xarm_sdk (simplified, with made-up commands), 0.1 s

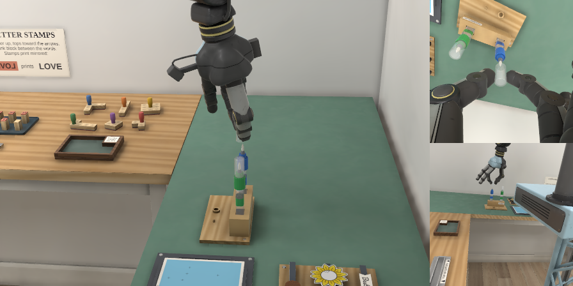R 691 152 191, 20 6 -98, -14 99 4, 13, tips 0 -20 176, 30 106 171, 0 16 178, -30 106 171. Camera 572 -835 630, 7 90 -43, 100 -9 -3
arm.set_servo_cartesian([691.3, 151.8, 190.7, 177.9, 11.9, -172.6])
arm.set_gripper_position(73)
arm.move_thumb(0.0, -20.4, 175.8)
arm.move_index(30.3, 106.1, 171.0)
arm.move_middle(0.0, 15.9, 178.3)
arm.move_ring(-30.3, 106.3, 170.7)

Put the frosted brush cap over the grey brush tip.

arm.set_servo_cartesian([694.3, 151.6, 190.1, 177.9, 12.0, -172.8])
arm.set_gripper_position(1)
arm.move_thumb(0.0, -15.1, 174.3)
arm.move_index(30.3, 106.0, 171.1)
arm.move_middle(0.0, 8.2, 175.5)
arm.move_ring(-30.3, 106.2, 170.8)
